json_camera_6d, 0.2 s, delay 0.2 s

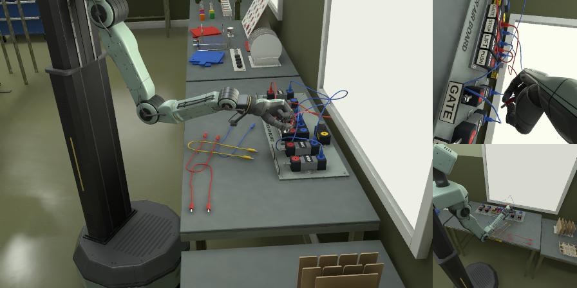R 279 -52 1620, 67 70 -26, 70 -47 55, 0, tips 8 49 125, 26 62 130, 8 54 76, -14 51 67. Base. Camera 906, -4 -86 -51
{"arm": {"position": [0.279, -0.052, 1.620], "rotation": [-0.261, 0.544, 0.797, 0.696, -0.465, 0.546], "gripper": 0.000, "thumb": [0.008, 0.049, 0.125], "index": [0.026, 0.062, 0.130], "middle": [0.008, 0.054, 0.076], "ring": [-0.014, 0.051, 0.067]}, "base": [0.000, 0.000, 0.000]}

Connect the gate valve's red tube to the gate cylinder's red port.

{"arm": {"position": [0.214, -0.125, 1.629], "rotation": [-0.327, 0.371, 0.869, 0.743, -0.468, 0.479], "gripper": 0.000, "thumb": [0.025, 0.072, 0.111], "index": [0.031, 0.038, 0.111], "middle": [0.008, 0.054, 0.076], "ring": [-0.014, 0.052, 0.067]}, "base": [0.000, 0.000, 0.000]}
